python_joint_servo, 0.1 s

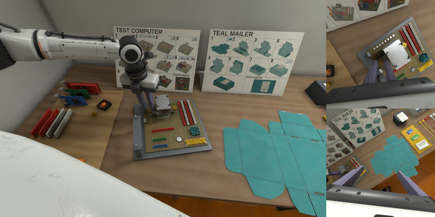R joints 120 56 -69 125 -72 107 -85, 369 -219 389, 42 3 -91, -34 -92 -19, 128. L joints 93 54 -104 104 90 -71 55, 470 243 74, 7 -10 -99, 10 -99 11, 24. Torso joints 382. Base. Camera 141 31 527, 59 26 -77, 40 -92 0
right.servo_j([2.093, 0.981, -1.198, 2.183, -1.256, 1.875, -1.479])
right.gripper.move(0.128)
left.servo_j([1.621, 0.944, -1.813, 1.814, 1.567, -1.245, 0.965])
left.gripper.move(0.024)
torso.move(0.382)
base.move(0.000, 0.000, 0.000)

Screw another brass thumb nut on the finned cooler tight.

right.servo_j([2.090, 0.983, -1.200, 2.189, -1.259, 1.871, -1.476])
left.servo_j([1.616, 0.941, -1.814, 1.812, 1.562, -1.244, 1.450])
torso.move(0.384)
